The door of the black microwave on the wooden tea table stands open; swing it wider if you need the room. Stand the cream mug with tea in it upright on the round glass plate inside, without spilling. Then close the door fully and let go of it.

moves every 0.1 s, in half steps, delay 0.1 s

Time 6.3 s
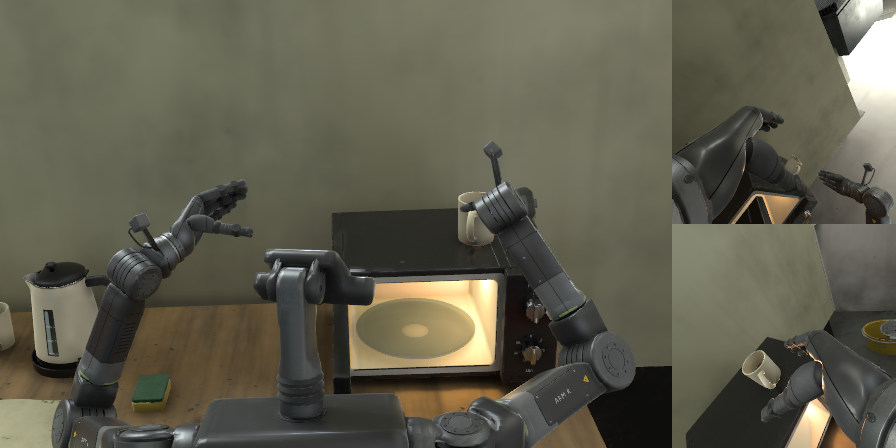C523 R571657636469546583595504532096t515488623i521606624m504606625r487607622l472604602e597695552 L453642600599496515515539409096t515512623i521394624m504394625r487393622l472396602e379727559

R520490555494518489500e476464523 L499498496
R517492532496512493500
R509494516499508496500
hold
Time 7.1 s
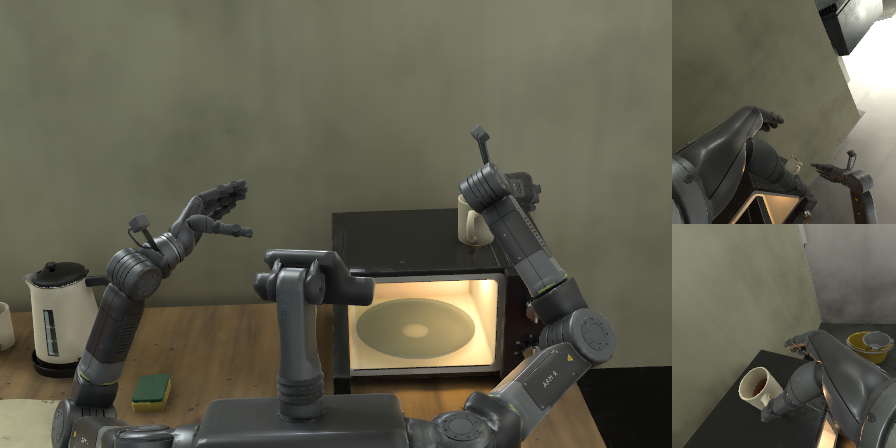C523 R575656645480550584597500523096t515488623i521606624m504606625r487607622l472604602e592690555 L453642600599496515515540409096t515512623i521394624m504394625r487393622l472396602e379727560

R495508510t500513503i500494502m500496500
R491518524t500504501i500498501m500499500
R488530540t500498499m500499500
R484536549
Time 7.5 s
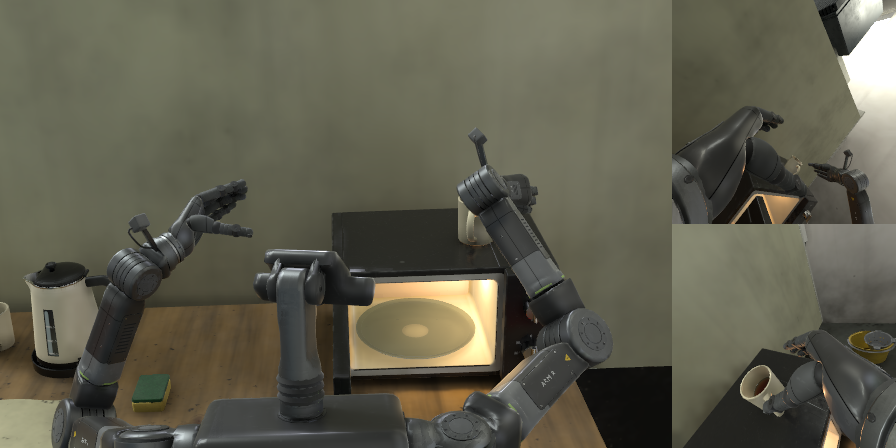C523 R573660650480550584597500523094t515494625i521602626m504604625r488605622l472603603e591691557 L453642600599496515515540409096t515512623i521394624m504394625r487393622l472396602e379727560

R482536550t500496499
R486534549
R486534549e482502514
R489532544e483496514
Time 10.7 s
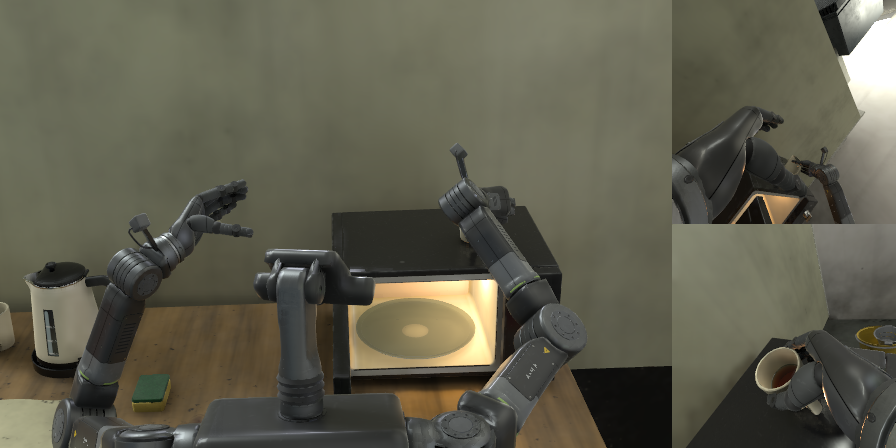C523 R568670667480550584597500523072t514507625i520596627m504593625r488593622l472594608e583692563 L453642600599496515515539409096t515512623i521394624m504394625r487393622l472396602e379727560

R490466470
R492476475
R495486485
hold
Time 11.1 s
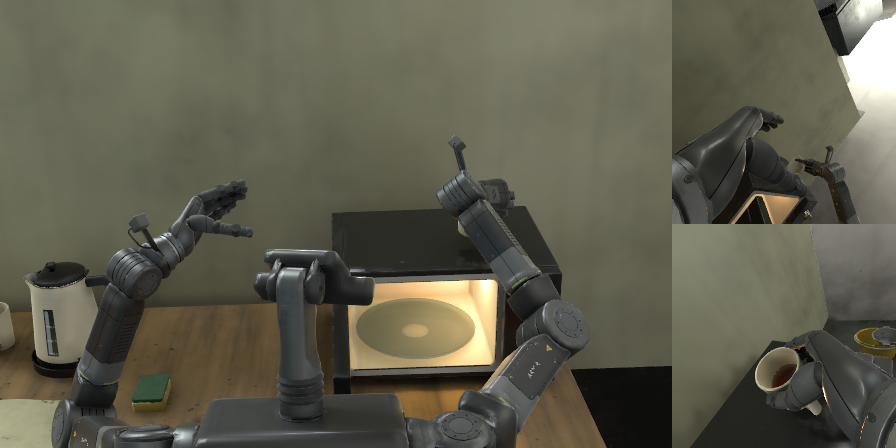C523 R567666663480550584597500523072t514507625i520596627m503593625r488592622l472593608e584690563 L453642600599496515515540409096t515512623i521394624m504394625r487393622l472396602e379727560

hold
hold
hold
hold
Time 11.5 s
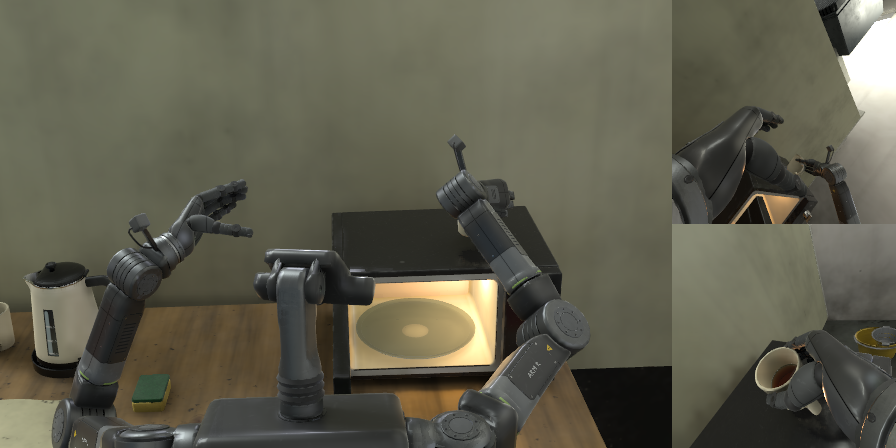C523 R567666663480550584597500523072t514507625i520596627m503593625r488592622l472593608e584690563 L453642600599496515515539409096t515512623i521394624m504394625r487393622l472396602e379727560

hold
R499494496
hold
hold
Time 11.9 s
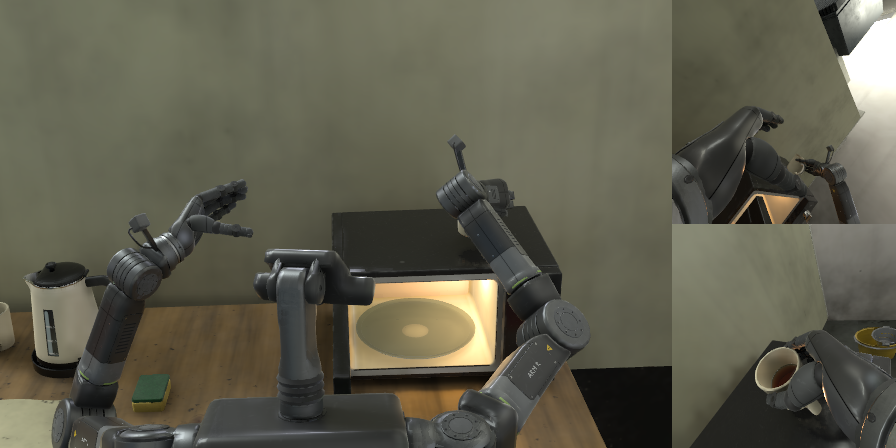C523 R567666663480550584597500523072t514507625i520596627m503593625r488592622l472593608e584690563 L453642600599496515515539409096t515512623i521394624m504394625r487393622l472396602e379727560

R494496487500498500500
R489496474500496500500
R485494454500494500500
R479492435500490500500
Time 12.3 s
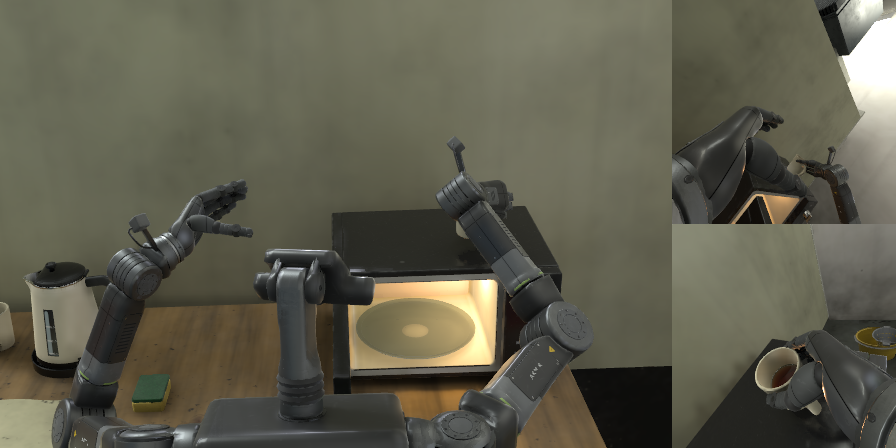C523 R565666658478550584597500525072t514507625i520596627m503593625r488592622l472593608e587691561 L453642600599496515515539409096t515512623i521394624m504394625r487393622l472396602e379727560

R470492415500488500500
R464494402500486500500
R461492393500484500500
R461494393498482501500
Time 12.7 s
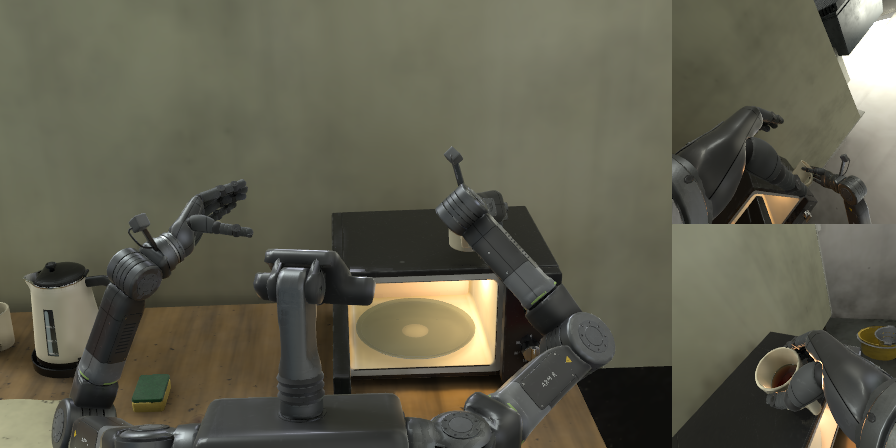C523 R558665639470550582594499535072t514507625i520596627m503593625r488592622l472593608e595693554 L453642600599496515515540409096t515512623i521394624m504394625r487393622l472396602e379727560

R463496398498484501500
R465502406498484501500
R468516422500484500500
R470532438500484500500
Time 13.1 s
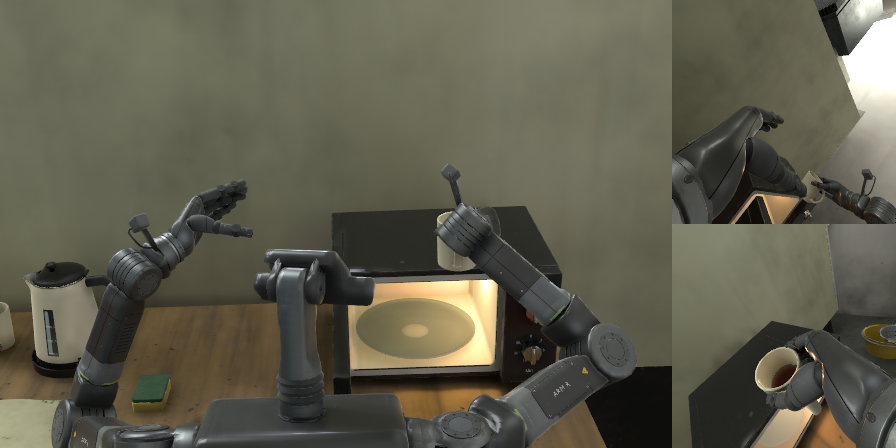C523 R550666620461550578589500545072t514507625i520596627m503593625r488592622l472593608e600694547 L453642600599496515515540409096t515512623i521394624m504394625r487393622l472396602e379727560

R471550457498486501500
R474566471498486501500
R474584485500486500500
R475598493500486500500i500485502m501483498r499499500
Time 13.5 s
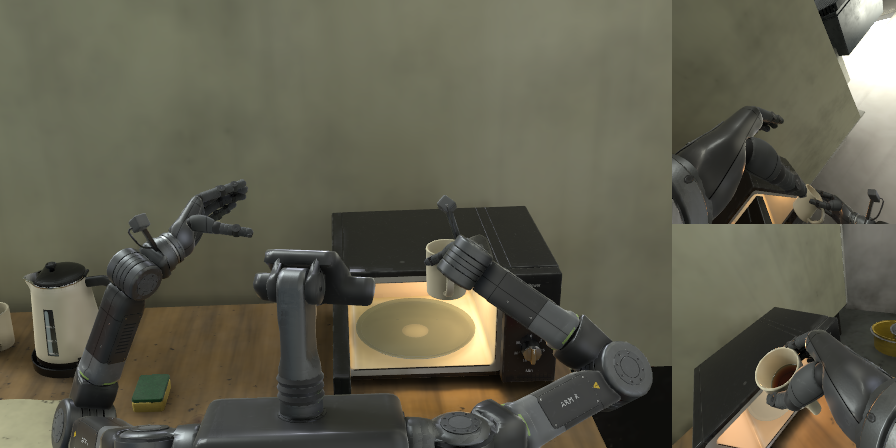C523 R544681614454550573585500553072t515507625i520596627m503593625r488592622l472593608e605701540 L453642600599496515515539409096t515512623i521394624m504394625r487393622l472396602e379727560

R476602497500486500500
R475604500500484500500
R475600508500484500500
R478594518500486500500
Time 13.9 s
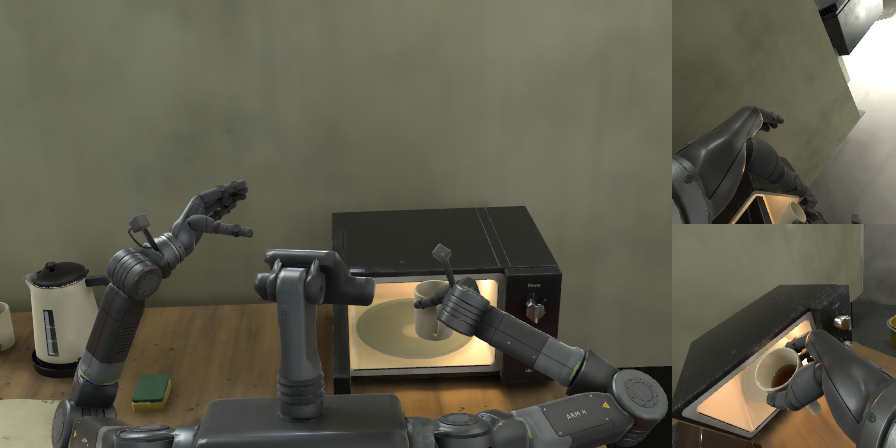C523 R539703615446550568578500562072t515507625i520596627m504593625r487592621l472593608e609710532 L453642600599496515515539409096t515512623i521394624m504394625r487393622l472396602e379727560

R481584533499490498500
R484568549500492500500
R489548569500494500500
R492534585500496500500
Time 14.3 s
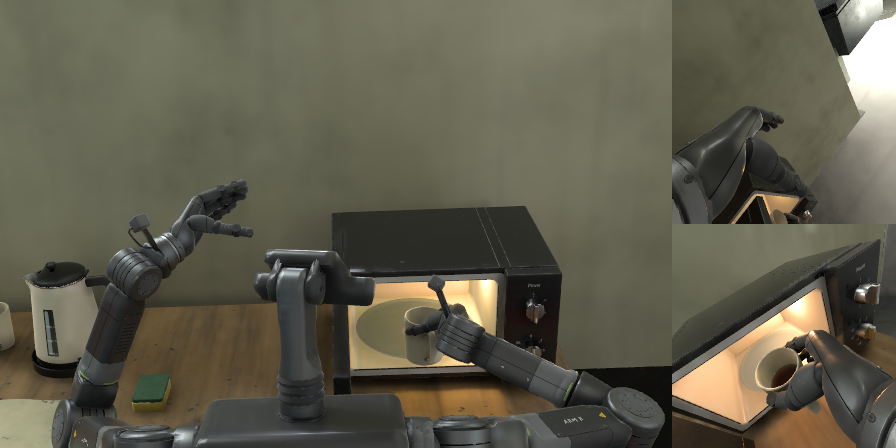C523 R536719625442550564574500567072t515507625i520596627m504593625r487592621l472593608e607717534 L453642600599496515515539409096t515512623i521394624m504394625r487393622l472396602e379727560

R496518598500498500500
R498506604
R500498597
R500496584
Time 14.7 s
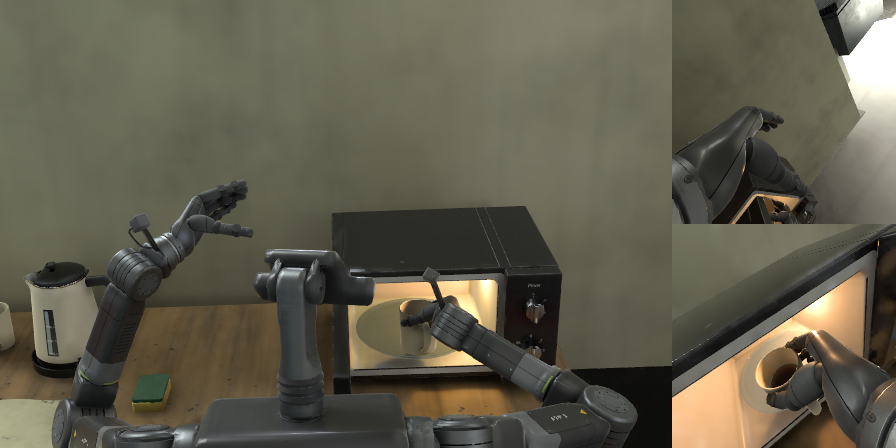C523 R535723646441550563573500568072t515507625i520596627m504593625r487592621l472593608e598721545 L453642600599496515515539409096t515512623i521394624m504394625r487393622l472396602e379727560

R501498561
R500500540
R500508521
R501512508
